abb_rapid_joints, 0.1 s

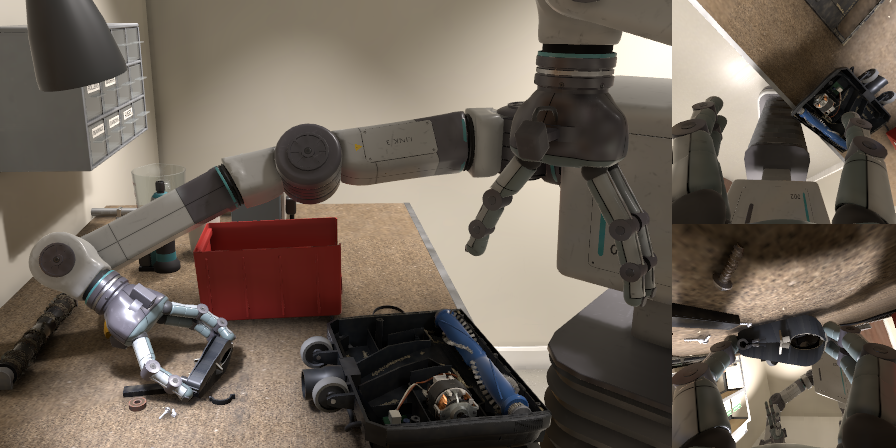R joints 96 46 -141 29 -13 115 -46, 550 -460 28, -42 71 -56, -90 -39 18, 92, tips 0 -58 146, 12 50 147, -12 53 146. L joints 115 17 -80 79 -76 107 -24, 490 -13 281, 0 0 -100, 0 -100 0, 126, tips 0 75 145, 12 -74 147, -12 -74 147. Torso joints 233. Camera 1005 203 486, -70 -64 -31, -68 74 0
T_ROB_R: MoveAbsJ [96.2,46.2,-141.4,28.8,-12.6,114.6,-45.8], vmax, fine, tool0;
T_ROB_R: g_MoveTo 92.4;
T_ROB_R: Set_thumb [0.0,-57.8,146.0];
T_ROB_R: Set_index [11.5,50.0,146.6];
T_ROB_R: Set_middle [-11.5,53.3,146.1];
T_ROB_L: MoveAbsJ [115.4,16.8,-80.1,79.4,-75.8,107.1,-23.7], vmax, fine, tool0;
T_ROB_L: g_MoveTo 126.1;
T_ROB_L: Set_thumb [0.0,75.1,145.4];
T_ROB_L: Set_index [11.5,-74.1,146.5];
T_ROB_L: Set_middle [-11.5,-74.1,146.5];
Set_torso [233.4];

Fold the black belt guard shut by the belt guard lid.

T_ROB_R: MoveAbsJ [96.3,46.1,-141.4,28.8,-12.7,114.5,-45.9], vmax, fine, tool0;
T_ROB_R: g_MoveTo 77.6;
T_ROB_R: Set_thumb [0.0,-53.3,146.6];
T_ROB_R: Set_index [11.5,48.0,146.6];
T_ROB_R: Set_middle [-11.5,48.0,146.5];
